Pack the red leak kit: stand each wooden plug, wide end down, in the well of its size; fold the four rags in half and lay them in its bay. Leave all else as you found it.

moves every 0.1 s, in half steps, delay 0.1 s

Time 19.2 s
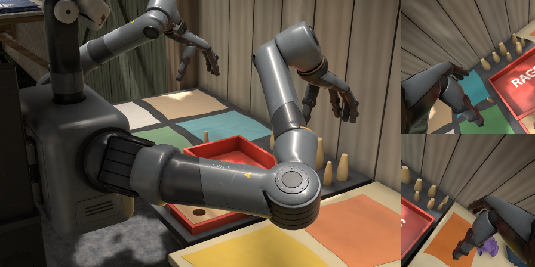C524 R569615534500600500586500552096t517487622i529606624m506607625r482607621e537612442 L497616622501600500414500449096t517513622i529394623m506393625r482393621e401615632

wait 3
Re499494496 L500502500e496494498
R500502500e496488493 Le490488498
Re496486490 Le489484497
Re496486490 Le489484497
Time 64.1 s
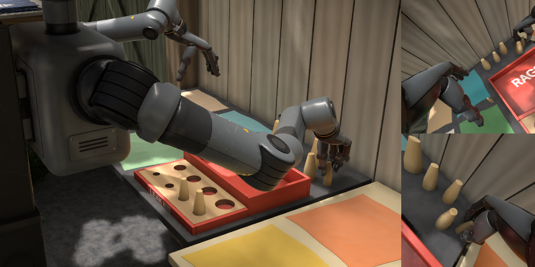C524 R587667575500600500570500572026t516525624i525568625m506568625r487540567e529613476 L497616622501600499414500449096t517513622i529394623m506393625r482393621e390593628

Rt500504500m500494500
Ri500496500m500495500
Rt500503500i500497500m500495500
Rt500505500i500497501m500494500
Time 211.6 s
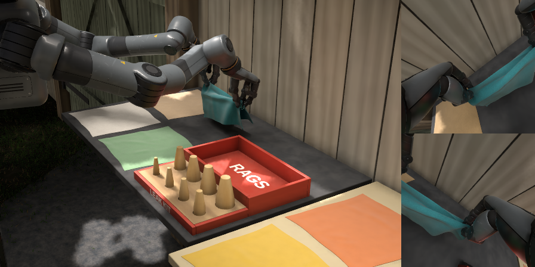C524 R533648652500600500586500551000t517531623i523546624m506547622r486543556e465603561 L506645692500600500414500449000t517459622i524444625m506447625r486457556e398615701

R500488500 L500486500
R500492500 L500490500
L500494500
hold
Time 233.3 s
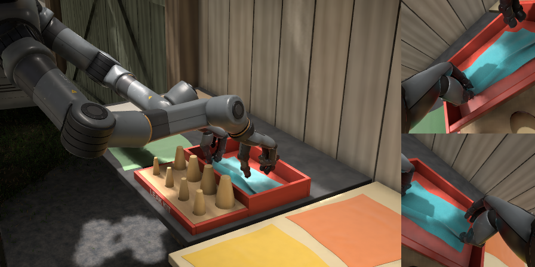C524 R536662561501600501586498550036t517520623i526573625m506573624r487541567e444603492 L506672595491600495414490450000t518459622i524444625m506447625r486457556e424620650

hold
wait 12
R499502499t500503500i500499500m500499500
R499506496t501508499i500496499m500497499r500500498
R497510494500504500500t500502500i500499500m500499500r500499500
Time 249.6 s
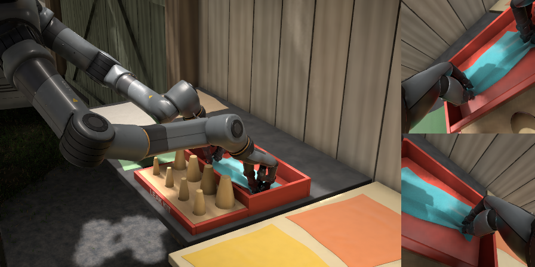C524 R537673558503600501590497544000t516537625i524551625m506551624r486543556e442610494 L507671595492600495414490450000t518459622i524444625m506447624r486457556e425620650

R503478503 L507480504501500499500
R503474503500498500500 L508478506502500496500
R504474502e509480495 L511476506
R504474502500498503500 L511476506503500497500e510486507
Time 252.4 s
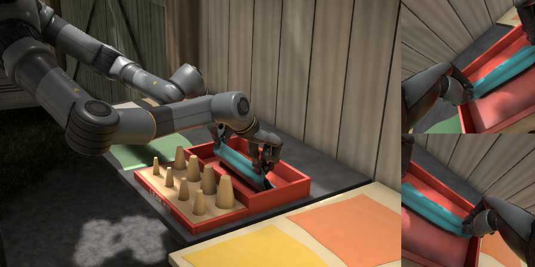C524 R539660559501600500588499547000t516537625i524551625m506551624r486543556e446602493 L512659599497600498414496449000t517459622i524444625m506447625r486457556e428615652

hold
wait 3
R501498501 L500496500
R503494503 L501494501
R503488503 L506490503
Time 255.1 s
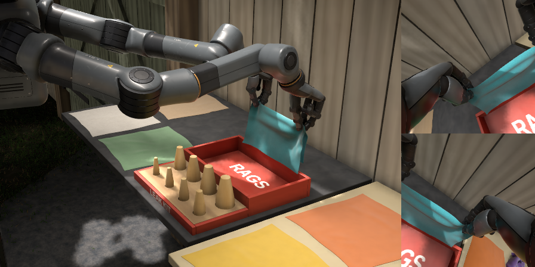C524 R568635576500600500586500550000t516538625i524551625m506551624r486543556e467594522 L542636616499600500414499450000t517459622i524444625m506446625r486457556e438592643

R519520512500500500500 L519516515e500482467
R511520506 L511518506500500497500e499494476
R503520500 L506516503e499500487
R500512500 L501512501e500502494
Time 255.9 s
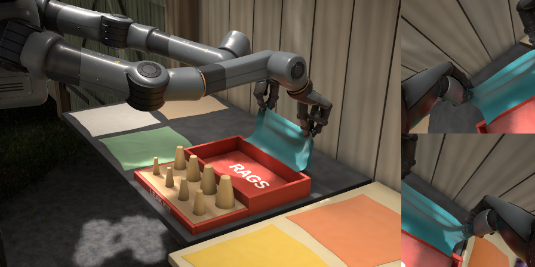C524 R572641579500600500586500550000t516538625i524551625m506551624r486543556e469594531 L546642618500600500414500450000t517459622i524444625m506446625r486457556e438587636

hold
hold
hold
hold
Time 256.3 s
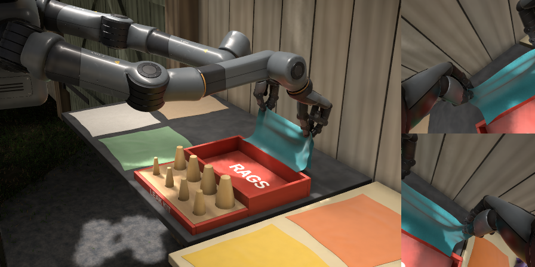C524 R572641579500600500586500550000t516538625i524551625m506551624r486543556e469594531 L546642618500600500414500450000t517459622i524444625m506446625r486457556e438587636

hold
hold
hold
hold
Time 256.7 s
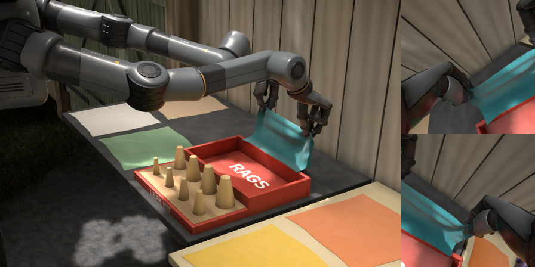C524 R572641579500600500586500550000t516538625i524551625m506551624r486543556e469594531 L546642618500600500414500450000t517459622i524444625m506446625r486457556e438587636

hold
hold
hold
hold
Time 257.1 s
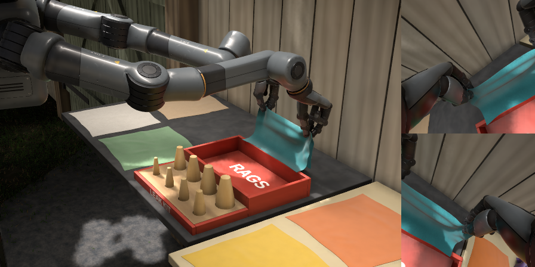C524 R572641579500600500586500550000t516538625i524551625m506551624r486543556e469594531 L546642618500600500414500450000t517459622i524444625m506446625r486457556e438587636

hold
hold
hold
hold
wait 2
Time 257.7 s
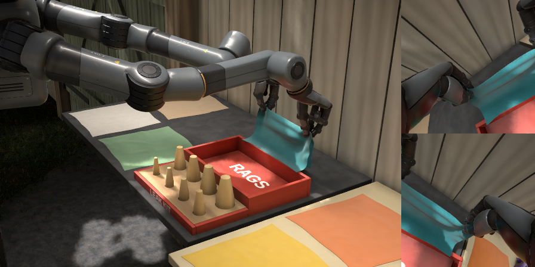C524 R572641579500600500586500550000t516538625i524551625m506551624r486543556e469594531 L546642618500600500414500450000t517459622i524444625m506446625r486457556e438587636

hold
hold
hold
R500496500 L501496501
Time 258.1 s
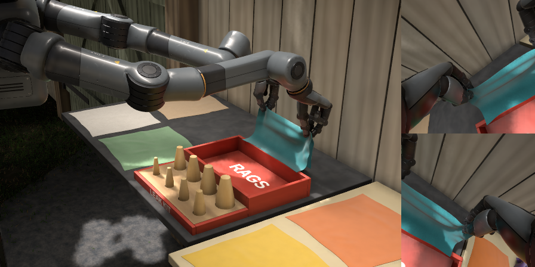C524 R572641579500600500586500550000t516538625i524551625m506551624r486543556e469594531 L546642618500600500414500450000t517459622i524444625m506446625r486457556e438587636

R500492500 L501492501
R501484501 L501484501501500499500e504490519
R503478503 L501478501502500496500e509490533
R503470503 L503470503503500494500e507486529
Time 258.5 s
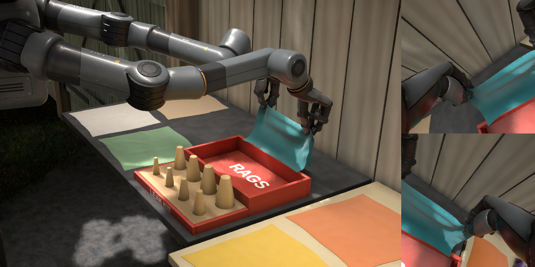C524 R573639579500600500586500550000t516538625i524551625m506551624r486543556e469593531 L547640619501600501414501450000t517459622i524444625m506446625r486457556e439586637

R503466503 L504468504503500494500e506482521
R504482502 L504482504e502486511
R504504502 L503504503501500499500
R504528502 L504526502
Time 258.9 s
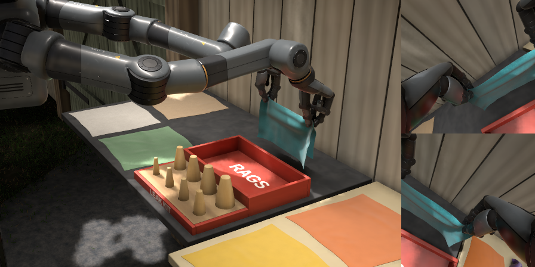C524 R573634579500600500586500550000t516538625i524551625m506551624r486543556e470591532 L548635619504600502414505450000t517459622i524444625m506446625r486457556e440583642

R500540500 L500538500499500501500e498510483
R490540495 L492538494497500503500e501504501
R483528491 L485528492496500504500e504500519
R479516487 L479518489497500506500e503496524
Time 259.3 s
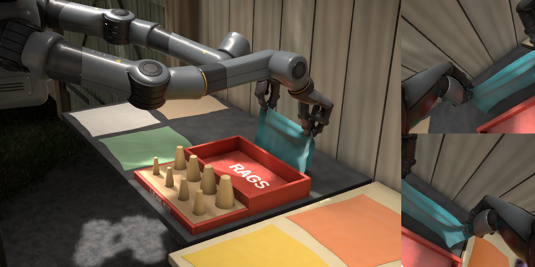C524 R573642579500600500586500550000t516538625i524551625m506551624r486543556e470593532 L547643619503600501414503450000t517459622i524444625m506446625r486457556e439585640

R479506489 L479508489
R483502491 L486502491
R492502494 L492502494499500501500
R496502498 L496500498
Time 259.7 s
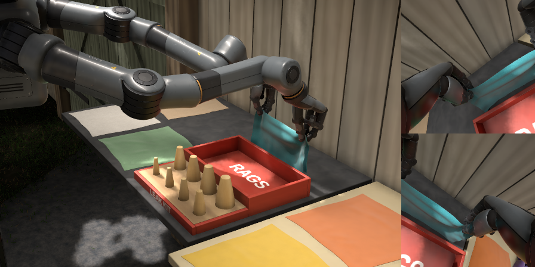C524 R569643577500600500586500550000t516538625i524551625m506551624r486543556e467597526 L543644617501600500414501450000t517459622i524444625m506446625r486457556e440584645

R497500500
hold
hold
hold
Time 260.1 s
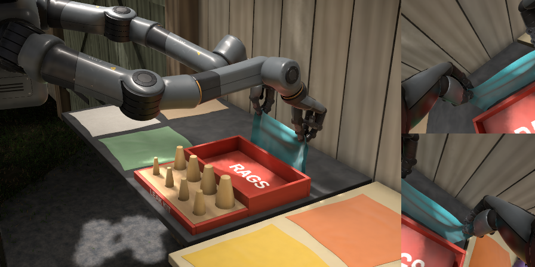C524 R568644577500600500586500550000t516538625i524551625m506551624r486543556e467597525 L543644617500600500414500450000t517459622i524444625m506446625r486457556e440584646

L500500500
hold
hold
hold
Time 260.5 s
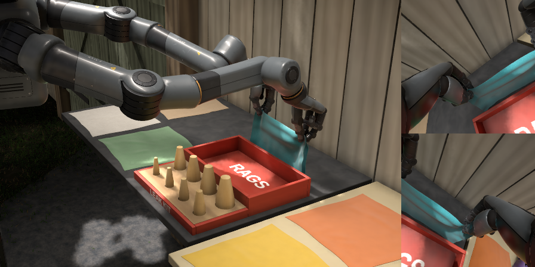C524 R569644577500600500586500550000t516538625i524551625m506551624r486543556e467597525 L543644617500600500414500450000t517459622i524444625m506446625r486457556e440584646

hold
hold
hold
hold
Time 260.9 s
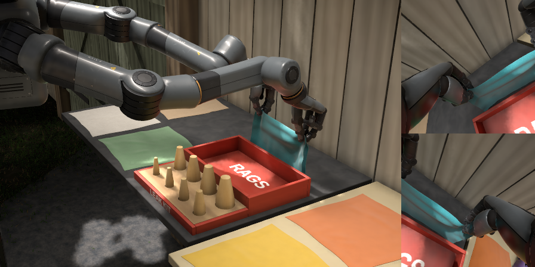C524 R569644577500600500586500550000t516538625i524551625m506551624r486543556e467597525 L543644617500600500414500450000t517459622i524444625m506446625r486457556e440584646

hold
hold
hold
hold
hold
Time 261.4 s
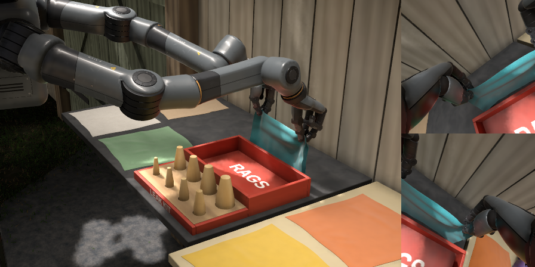C524 R569644577500600500586500550000t516538625i524551625m506551624r486543556e467597525 L543644617500600500414500450000t517459622i524444625m506446625r486457556e440584646

hold
hold
hold
hold
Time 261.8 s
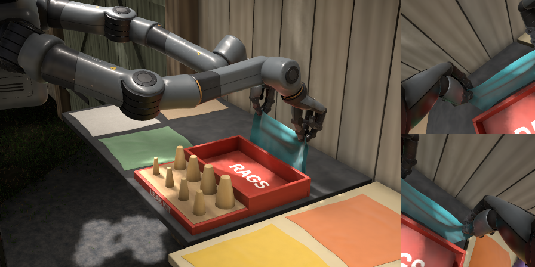C524 R569644577500600500586500550000t516538625i524551625m506551624r486543556e467597525 L543644617500600500414500450000t517459622i524444625m506446625r486457556e440584646

R499500499 L497500500
R496502498 L494502497
R490502495 L490504495
R488504492 L487504495
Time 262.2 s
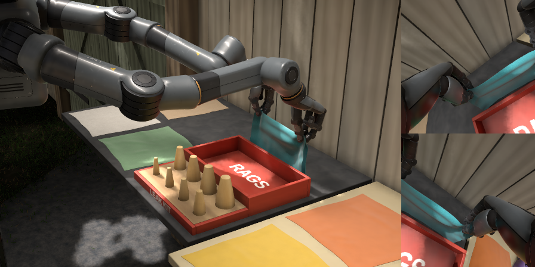C524 R568644576500600500586500551000t516538625i524551625m506551624r486543556e467597524 L542645616500600500413500450000t517459622i524444625m506446625r486457556e440584646

R483506488 L483506491
R478510488 L479510487
R475512485 L475514485
R472514485e483504464 L472516485
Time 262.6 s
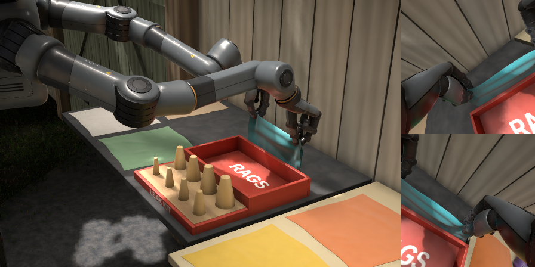C524 R564646574500600500586500550000t516538625i524551625m506551624r486543556e465599519 L539646614501600500414500450000t517459622i524444625m506446625r486457556e440585650

R472516485 L474518486500500503500
R472520485 L475520485
R475522485 L475524485
R478522485 L476524486499500501500
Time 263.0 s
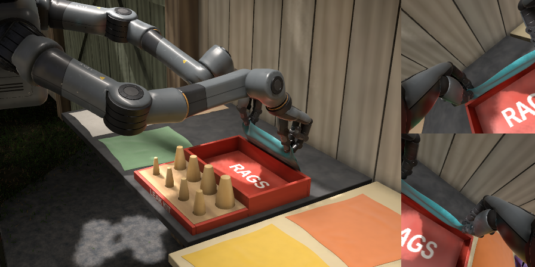C524 R558650571500600500586500550000t516538625i524551625m506551624r486543556e461600512 L533650611499600500414499450000t517459622i524444625m506446625r486457556e439586653

R476524486 L476524486
R475524488 L476524486499500501500
R476522486 L476524486500500503500
R476522486 L476524486e500506500
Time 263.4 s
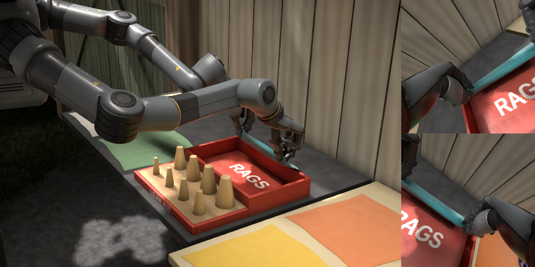C524 R553655568500600500586500550000t516538625i524551625m506551624r486543556e457602507 L528656608499600499414498450000t517459622i524444625m506446625r486457556e439589655

R475524485 L476524486499500501500e501506501
R476524486 L478524488499500501500e498508504
R476524486 L478524488497500503500
R476522486 L476524486
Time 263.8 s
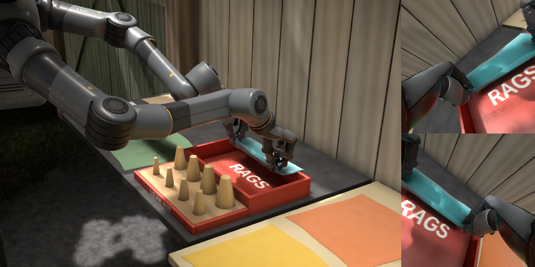C524 R548660565500600500586500550000t516538625i524551625m506551624r486543556e453604502 L523661605497600498414497450000t517459622i524444625m506446625r486457556e438591656

R476522486 L476524486500500503500
R476522486 L475522485500500503500
R475522485 L475520485498500504500
R474520486 L476520486
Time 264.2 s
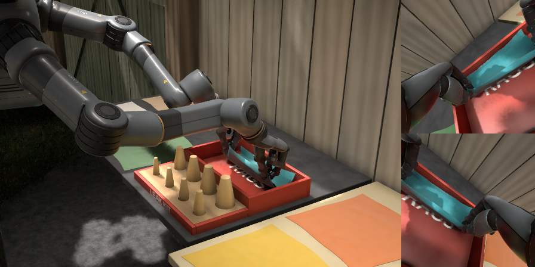C524 R543665561500600500586500550000t516538625i524551625m506551624r486543556e449606498 L517666601495600497414494450000t517459622i524444625m506446625r486457556e437594656

R475516488 L478518488499500501500
R478514488 L479516489499500501500
R483512491 L483512491498500504500
R488510492 L486510491
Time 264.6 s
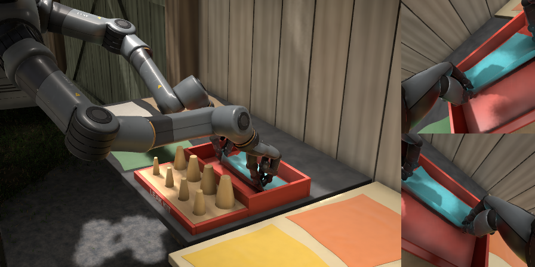C524 R538669559500600500586500550000t516538625i524551625m506551624r486543556e445606494 L512669599493600496414492450000t517459622i524444625m506446625r486457556e437596656

R492506494 L492506494
R494504497 L494504497
hold
hold
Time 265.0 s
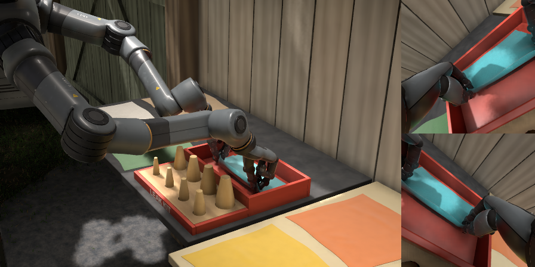C524 R536670558500600500586500550000t516538625i524551625m506551624r486543556e443606493 L511671598492600496414491450000t517459622i524444625m506446625r486457556e436597656

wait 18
R499500499 L497502500
R496502498
R494506497499500501500 L494504497499500501500
R493508496496500504500 L493508496
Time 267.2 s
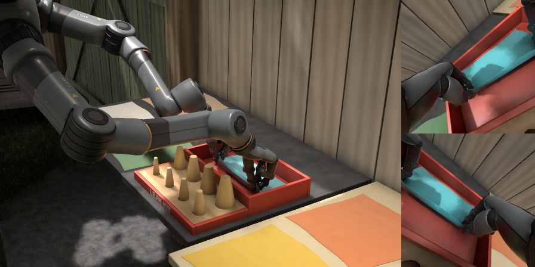C524 R536670558500600500586500550000t516538625i524551625m506551624r486543556e443606493 L510671598492600496414491450000t517459622i524444625m506446625r486457556e436597656

R490508495497500506500e503490497 L490510495
R490508495498500504500 L490508495499500501500
R494504497497500503500 L493506496
R496504498
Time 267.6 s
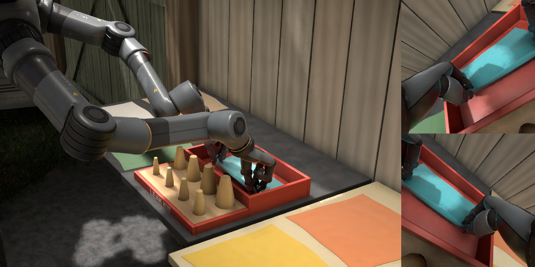C524 R534672556497600498586504550000t516538625i524551625m506551624r486543556e443605492 L509673597491599495414490450000t517459622i524444625m506446625r486457556e436598656

L497502500
hold
hold
hold
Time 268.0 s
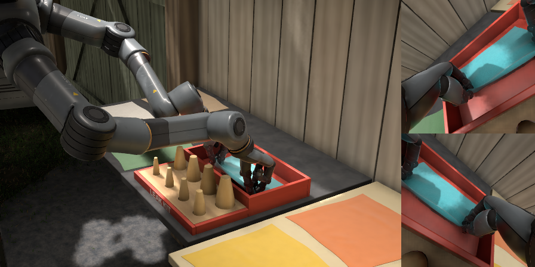C524 R534672556496600497586505550000t516538625i524551625m506551624r486543556e444605492 L508673596491599495414490450000t517459622i524444625m506446625r486457556e436598656

Rt503521492i499491496m500493496r500500501 Lt502488496i499508497m500507496r500500501
Rt502508496i500501499m500503499r500499504 Lt501499499i500500499m500499498r500501505
Rt501494499i501512501m500513500r500498508 Lt500511501i501492500m500490500r500503507
Rt501488499i501515500m500516500r500500507 Lt500515502i501489500m500487500r500501505
Rt500485500i502516500m500514501r500499505 Lt499515501i501490500r500500506
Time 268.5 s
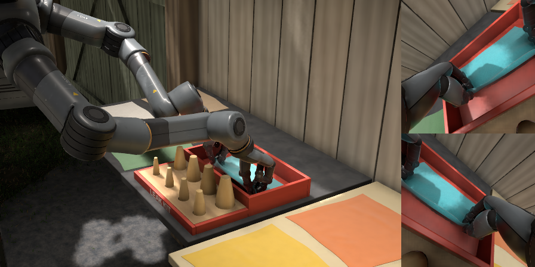C524 R534672556496600497586505550005t517537623i524558626m506558624r487541562e444605492 L508673596491599495414490450007t517464623i525440625m506440624r487459562e436598656

Rt500491500i501507499m500506501r500499503 Lt500507500r500500504
Rt500497500
hold
Ri500499500
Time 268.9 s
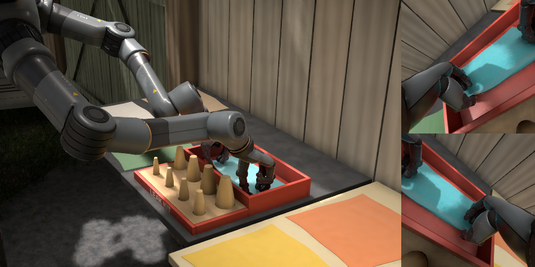C524 R534672556496600497586505550026t517525623i525568625m506568625r487540566e444605492 L508673596491599495414490450025t517474623i525432624m506432625r487459566e436598656

hold
R497498500 L499498499
R496496498 L497496497
R493494496 L493494496e504492499
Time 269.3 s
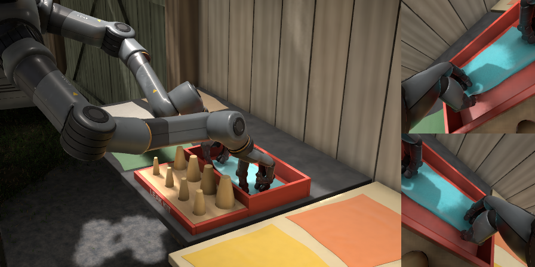C524 R533672556496600497586505550026t517526623i525567625m506568625r487540566e443605492 L508673596491599495414490450025t517474623i525432624m506432625r487459566e436598656

R490490495 L490492495
R490486495 L490486495
R492482494 L490482495
R493476496 L493476496
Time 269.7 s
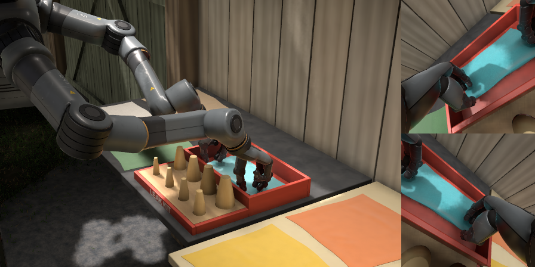C524 R532670555496600497586505550026t517526623i525567625m506568625r487540566e442604491 L506671595491599495414490450025t517474623i525432624m506432625r487459566e436597657

R496470498 L497470497
R501460501 L503460500
R507448504 L507450504
R510446507 L510446507
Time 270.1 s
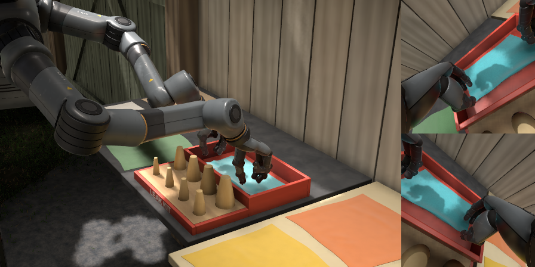C524 R531664555496600497586505550026t517526623i525567625m506568625r487540566e442600489 L506665595491599495414490450025t517474623i525432624m506432625r487459566e437595659

R511452509 L510452507e507472507
R511466506 L508466506
hold
hold
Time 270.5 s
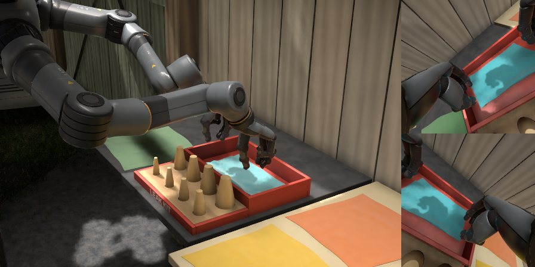C524 R534654556496600497586505550026t517526623i525567625m506568625r487540566e444597489 L508654596491599495414490450025t517474623i525432624m506432625r487459566e438589660

R499500499
hold
hold
hold
R497500506t500495500i501506500m500506500 L497500503t500506501i501494501m500494500
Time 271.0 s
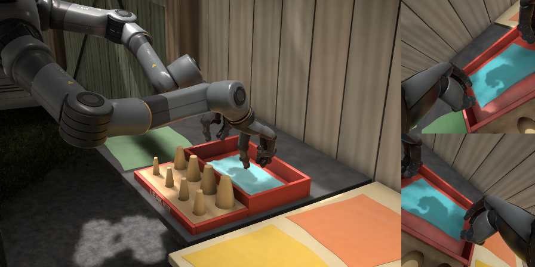C524 R534654556496600497586505550026t517526623i525567625m506568625r487540566e444597489 L508655596491599495414490450025t517474623i525432624m506432625r487459566e438589660

R494500511t500490500i501511500m500511500 L493498510t500511501i501490501m500490500
R487500518 L487498521i501491500m500491500
R481498526t500494500 L482500530501500499500
R475498537501500499500 L475500540
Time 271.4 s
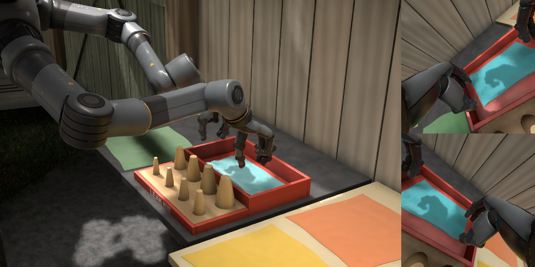C524 R532654559496600497586505550044t517517623i526578625m506578625r487540566e444597489 L506654599492600495414490450044t517483624i526423625m506423625r487459566e437589663

R469496546 L469498548501500499500
R461498555 L463498560503500497500e476494566
R455496564501502499500 L457498568503502497500e471488574
R452496569 L451496573503502497500e463488578
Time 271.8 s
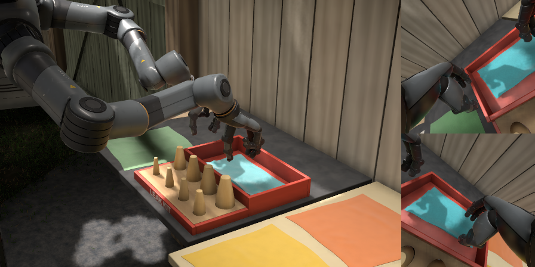C524 R526653568496600498586504550047t517515623i526578625m506579625r487540566e444600490 L500654608494600496414492450046t517485624i526422625m506422625r487459566e434589675

R449498572501500499500 L451496576503500497500e456494576
R452496572500500497500 L451498576503500497500e452492572
R451498570500500497500 L451498576e448486570
R449496572503500497500 L449498575501500499500e442486567
